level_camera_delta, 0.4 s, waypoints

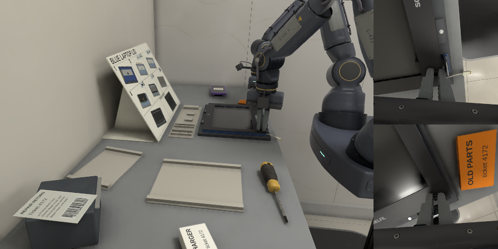R 291 360 1131, 0 100 0, 50 0 87, 7. L 255 360 882, 0 100 0, 92 0 -39, 7. Base. Camera 396, 0 37 93, 100 -1 0

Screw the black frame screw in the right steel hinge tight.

R500500501501613500493 L500500500500611500493 B500500500
